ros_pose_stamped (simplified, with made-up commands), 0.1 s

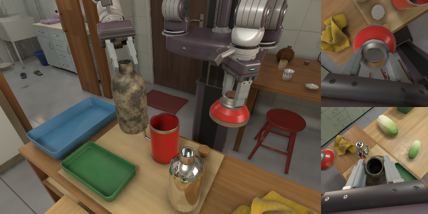R 547 -79 433, 44 62 -65, 81 -58 -1, 41. L 392 188 329, 0 0 -100, -69 -72 0, 53. Base. Camera 902 267 627, -68 -45 -57, -54 84 -2
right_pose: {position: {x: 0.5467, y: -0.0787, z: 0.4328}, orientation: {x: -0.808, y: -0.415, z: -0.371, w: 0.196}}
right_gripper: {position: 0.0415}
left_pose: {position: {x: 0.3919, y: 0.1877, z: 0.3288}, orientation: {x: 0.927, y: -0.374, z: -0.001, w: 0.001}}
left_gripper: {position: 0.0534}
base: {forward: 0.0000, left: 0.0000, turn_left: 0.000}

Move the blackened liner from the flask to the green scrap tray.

right_pose: {position: {x: 0.5856, y: -0.1063, z: 0.4117}, orientation: {x: -0.818, y: -0.389, z: -0.380, w: 0.186}}
right_gripper: {position: 0.0334}
left_pose: {position: {x: 0.3913, y: 0.1877, z: 0.3292}, orientation: {x: 0.927, y: -0.374, z: -0.001, w: 0.000}}
left_gripper: {position: 0.0435}
base: {forward: -0.0002, left: 0.0002, turn_left: 0.000}
